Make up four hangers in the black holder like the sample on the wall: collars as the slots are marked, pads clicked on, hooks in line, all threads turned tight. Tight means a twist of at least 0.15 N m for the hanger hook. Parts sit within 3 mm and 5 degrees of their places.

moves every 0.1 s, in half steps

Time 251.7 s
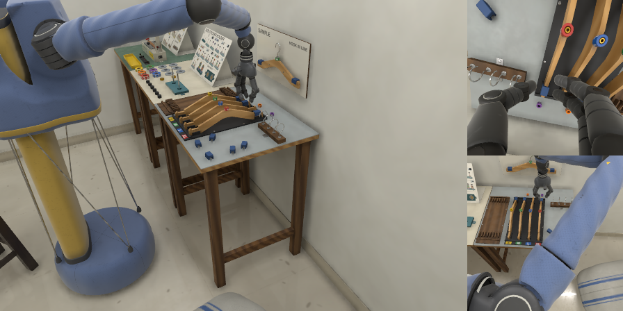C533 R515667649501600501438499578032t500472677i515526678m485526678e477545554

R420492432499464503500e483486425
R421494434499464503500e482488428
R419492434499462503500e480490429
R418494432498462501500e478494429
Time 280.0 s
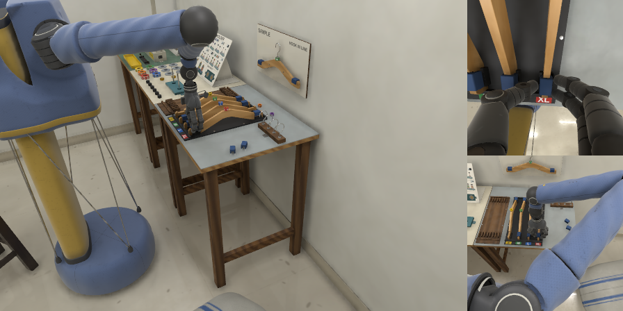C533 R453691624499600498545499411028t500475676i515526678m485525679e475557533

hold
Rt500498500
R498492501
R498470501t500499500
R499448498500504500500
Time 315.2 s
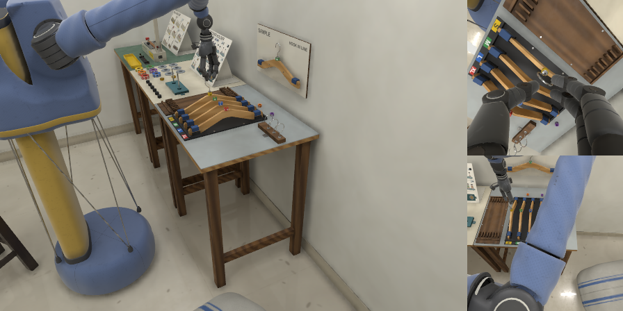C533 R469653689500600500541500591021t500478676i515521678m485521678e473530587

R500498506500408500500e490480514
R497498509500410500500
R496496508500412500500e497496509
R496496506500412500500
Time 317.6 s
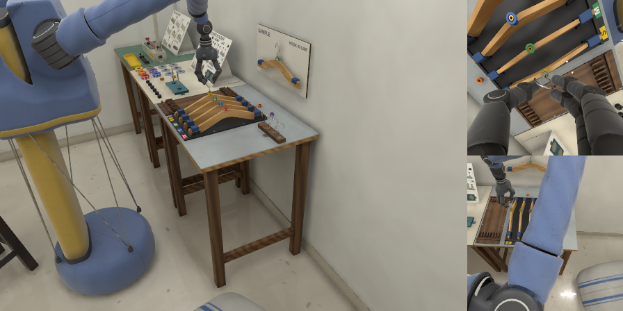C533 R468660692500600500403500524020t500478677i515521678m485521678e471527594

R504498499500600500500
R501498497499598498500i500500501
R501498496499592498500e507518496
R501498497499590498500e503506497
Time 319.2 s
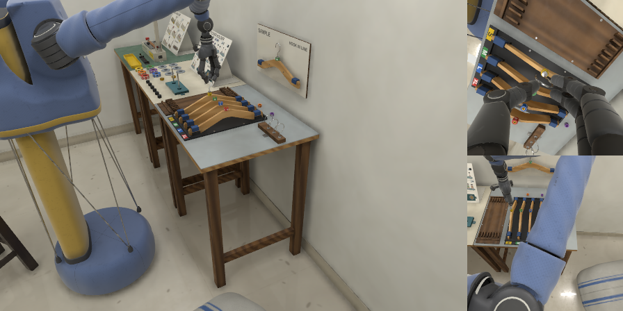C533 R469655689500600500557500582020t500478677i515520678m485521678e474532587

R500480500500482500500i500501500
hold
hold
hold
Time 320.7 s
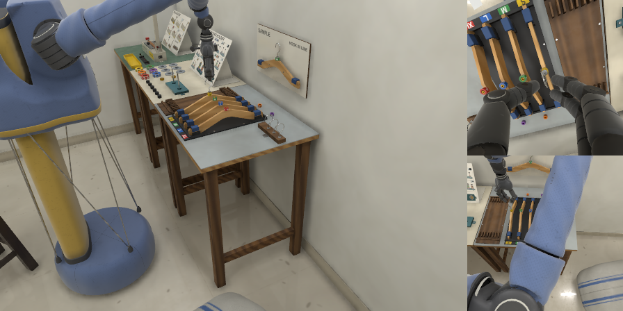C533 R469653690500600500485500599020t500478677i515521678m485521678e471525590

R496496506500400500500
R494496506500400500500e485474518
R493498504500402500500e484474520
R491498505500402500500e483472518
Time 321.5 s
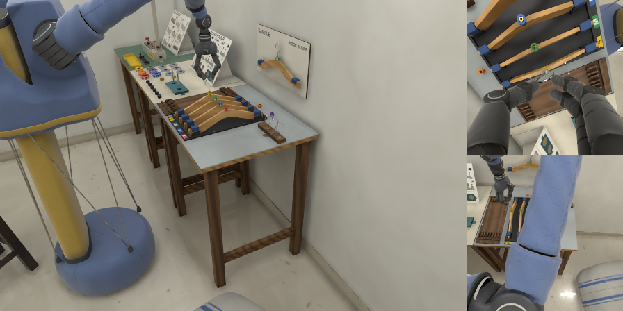C533 R467653692500600500400500493020t500478677i515521678m485521678e463511597

R491496499500398500500e480472515
R489504499499408503500e499502504
R491514499500422500500e520532496
R494526500500450500500e534554489
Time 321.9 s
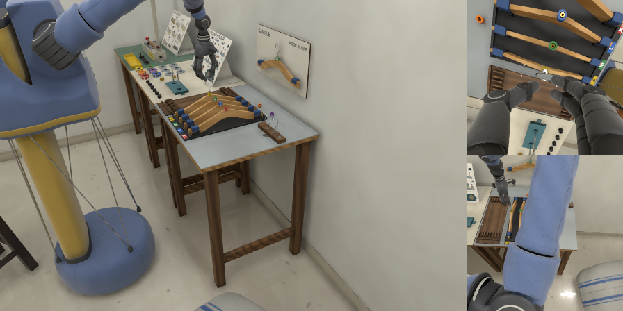C533 R466655692500600500427500432020t500478677i515521678m485521678e462510598

R496534499e530554496
R499528503500526500500e525546498
R501512504500572500500e521540495
R501502504499596498500e521540489
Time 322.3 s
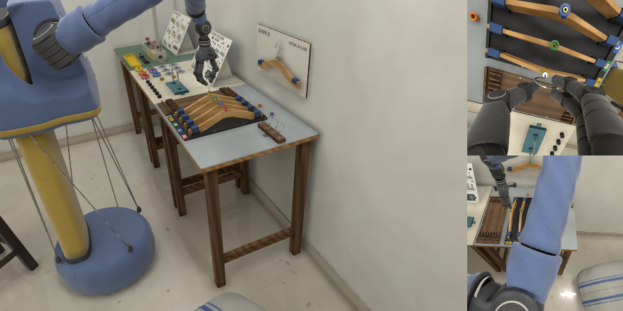C533 R466660692499600500417499444020t500478677i515521678m485521678e467520597

R503500503499602498500
R505500503499604498500t500500499e519538487
R506498500499604498500
R504498501499604498500e517536488
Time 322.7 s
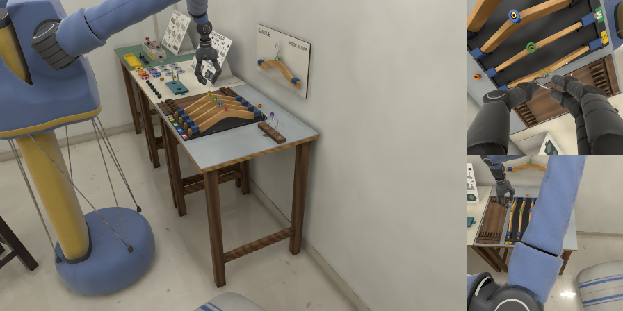C533 R468661692500600500402500518020t500478676i515521678m485521678e471527594

R502498499500602500500i500499500
R501498497500598500500e515532487
R501498497499594498500e506514494
R501498497499590498500t500501500e504510494
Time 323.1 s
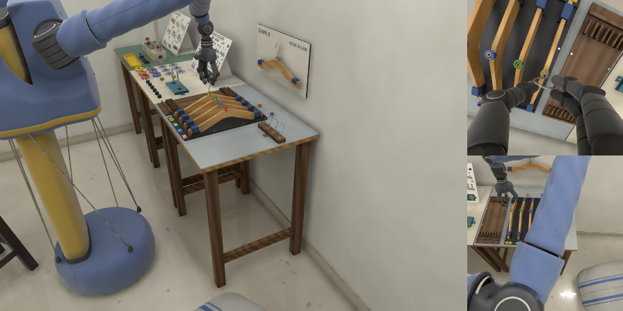C533 R469661691500600500439500579021t500477676i515520678m485521678e474532591

R499498496499590498500
R498498494500594500500e512528485
R497498492500596500500
R496498495501598497500
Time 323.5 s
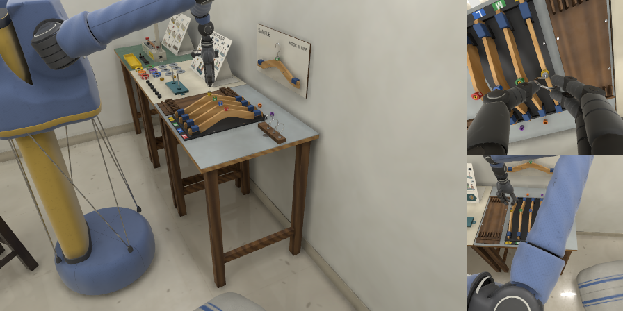C533 R469661690499600500503500600019t500479676i515520678m485521678e475537589

R496498495499600498500e511530488
R494498496500600500500i500501500
R492498496500598500500t500500501e508528493
R493496498500572500500e501504497
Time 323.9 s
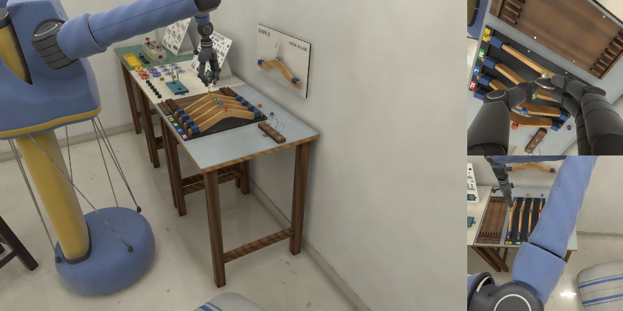C533 R469661689500600500569500572020t500479676i515521678m485521678e477543586

R497488499500508500500e487460506
R499476503500456500500t500499500e484448508
R499460504500444500500e484454503
R499458504500440500500
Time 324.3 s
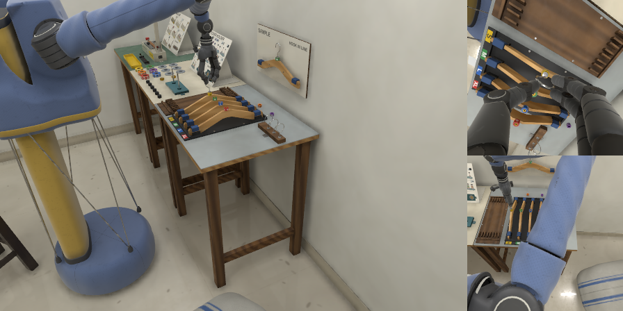C533 R469656689500600500559500581021t500478677i515521678m485521678e474533587

R501472504500424500500
R500492506500410500500e489476512
R499498509500410500500e489478516
R497498509500412500500e496494512
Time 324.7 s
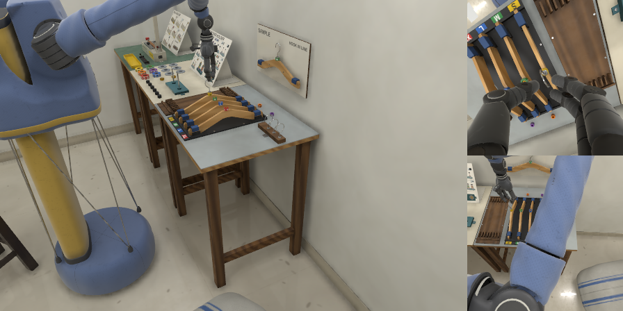C533 R470653690500600500501500600021t500478677i515521678m485521678e472527589

R496496508500414500500e499498509
R495498504500408500500
R494496506500404500500
R491498505498400501500e485474518
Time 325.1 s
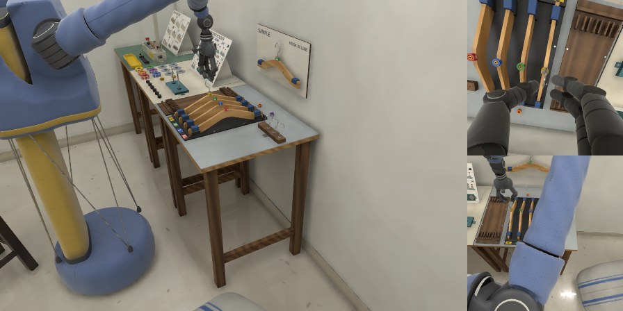C533 R469653691500600500438500579021t500478677i515521678m485521678e470524591

R492498507500400500500e482470521
R493496504500400500500e484472516
R492496501500400500500e485474513
R490498501500400500500e484474514
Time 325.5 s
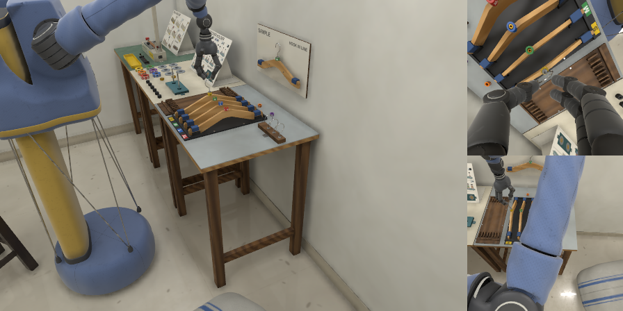C533 R468653692500600500401500516021t500478677i515521678m485521678e466517595

R489498499500400500500e484474514
R491496499500400500500e483472512
R491502499500406500500e484476514
R491512499500418500500e498502507
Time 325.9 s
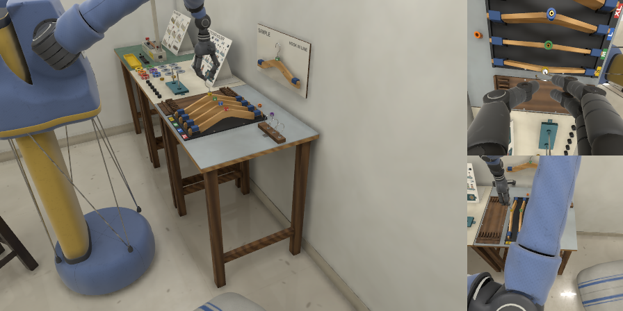C533 R466654692500600500416500445021t500478677i515521678m485521678e462510598

R491520499501442502500e520534496
R496532499501472502500e525544498
R501530502500512500500
R501518504499560498500
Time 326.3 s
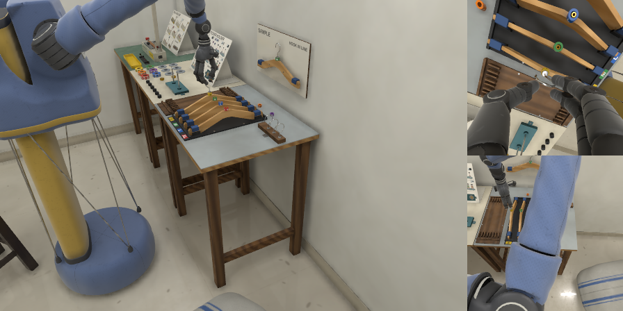C533 R466660692499600500430500429021t500478677i515521678m485521678e466517598

R501504504499592498500
R503500503499602498500i500499500e521538489
R505500503499604498500
R505498503500604500500t500501499e517536488
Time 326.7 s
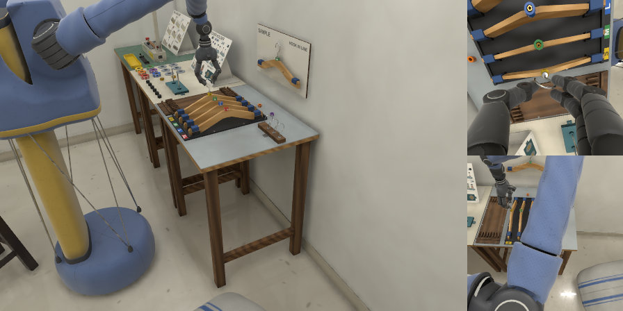C533 R467661692500600500400500493021t500477677i515521678m485521678e470524595

R504498501500602500500
R504498499499600498500
R504498499499600498500e515534489
R501498497499596498500
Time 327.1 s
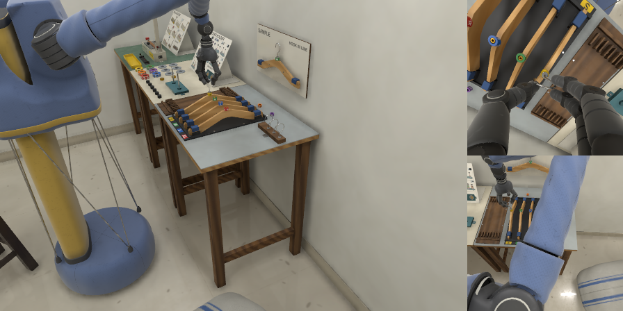C533 R469661692500600500422500563020t500478676i515521678m485521678e473531592

R499498496499592498500e508514491
R499498496500590500500e506510492
R499498496500592500500
R498498494499596498500e512530485
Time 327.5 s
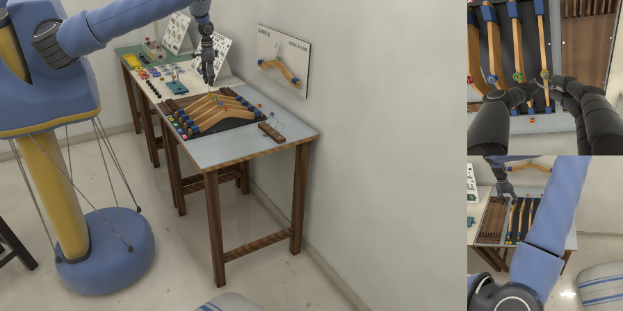C533 R469661691500600500480500598020t500478676i515520678m485521678e475535590

R497498492499598498500t500500501
R496498495500598500500e510526486
R494500496500598500500
R492496496499598498500
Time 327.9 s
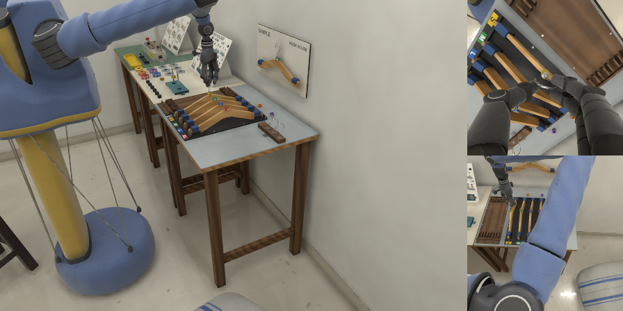C533 R469661689499600500551500586020t500478677i515520678m485521678e477540587

R492496496499586498500e506520494
R496490499500530500500e491470503
R499480503500468500500e484446508
R499464504500444500500e484452503
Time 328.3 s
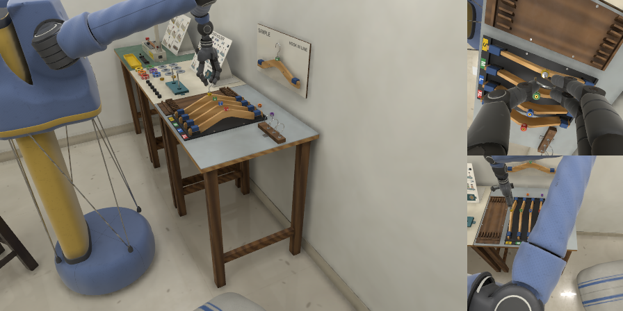C533 R469659689500600500570500572020t500478677i515520678m485521678e475536588

R499458503500448500500e487464498
R500470500500470500500
R498486501
R499496503500498500500
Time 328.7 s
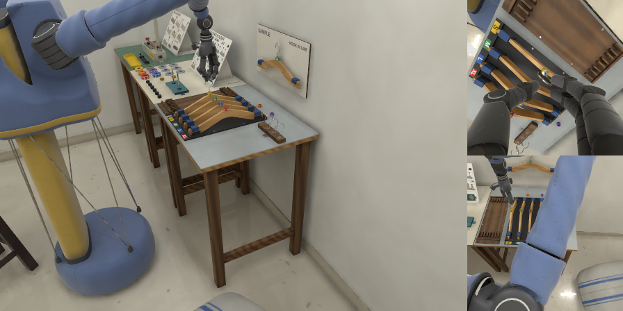C533 R469653689500600500550500587020t500478677i515520678m485521678e473530587

hold
R496498501
R496498501500494500500
R497498503500460500500
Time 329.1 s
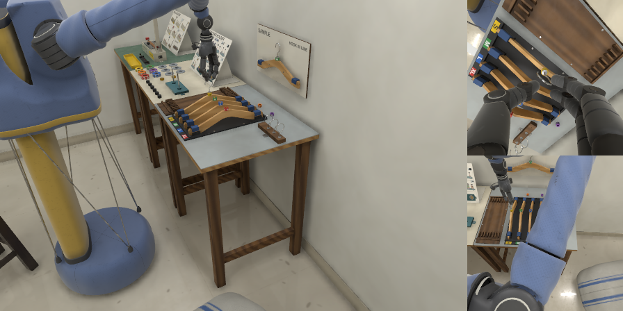C533 R469653689500600500548500588020t500478677i515520678m485521678e473530587

R497498505498422501500e492482513
R498498507498404501500
R499496509500400500500e488474515
R496496508500400500500e486472515
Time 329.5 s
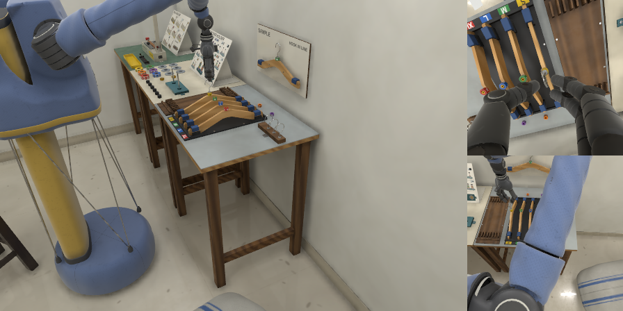C533 R469654690500600500485500599020t500478677i515520678m485521678e471525590

R494498506500400500500
R494498506500400500500e486474515
R493498504500400500500e484470516
R493496504500400500500e482472516
